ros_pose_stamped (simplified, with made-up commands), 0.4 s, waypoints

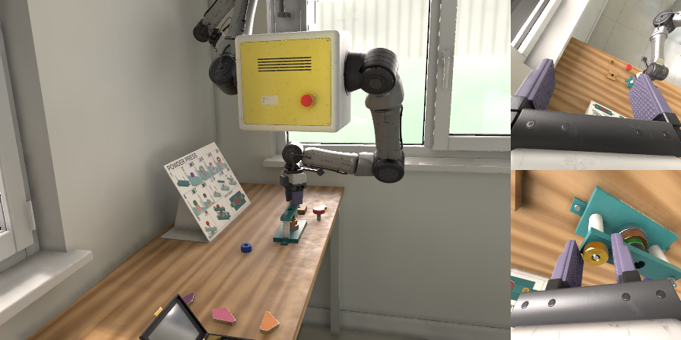R 185 72 101, 0 0 -100, -70 -71 0, 38. L 419 361 615, 33 -75 -57, -91 -40 0, 94. Base. Camera -1312 -434 620, 89 39 -25, 39 -92 -4
right_pose: {position: {x: 0.1847, y: 0.0725, z: 0.1011}, orientation: {x: -0.926, y: 0.379, z: -0.001, w: 0.000}}
right_gripper: {position: 0.0381}
left_pose: {position: {x: 0.4192, y: 0.3605, z: 0.6154}, orientation: {x: 0.742, y: -0.484, z: 0.389, w: 0.252}}
left_gripper: {position: 0.0940}
base: {forward: 0.0000, left: 0.0000, turn_left: 0.000}

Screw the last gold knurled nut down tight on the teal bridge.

right_pose: {position: {x: 0.1951, y: 0.0693, z: 0.1333}, orientation: {x: -0.942, y: 0.336, z: 0.000, w: 0.000}}
left_pose: {position: {x: 0.4192, y: 0.3605, z: 0.6155}, orientation: {x: 0.742, y: -0.484, z: 0.389, w: 0.252}}
base: {forward: -0.0001, left: 0.0000, turn_left: 0.000}
